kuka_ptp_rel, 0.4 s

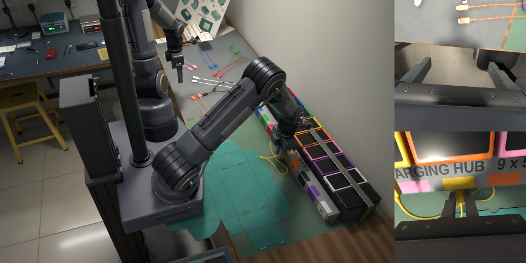R joints -25 61 -14 87 -11 39 26, 505 -55 38, 0 0 -100, 0 -100 0, 16. L joints 57 -2 5 126 -19 41 -39, 212 439 164, 0 0 -100, 0 -100 0, 110. Torso joints 553. Base. Camera -34 -750 998, 19 68 -71, 96 -29 -2

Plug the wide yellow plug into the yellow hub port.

R: PTP_REL {A1 0.31, A2 0.09, A3 0.10, A4 -0.85, A5 0.03, A6 0.67, A7 -0.34}
R: GRIP(0.0)
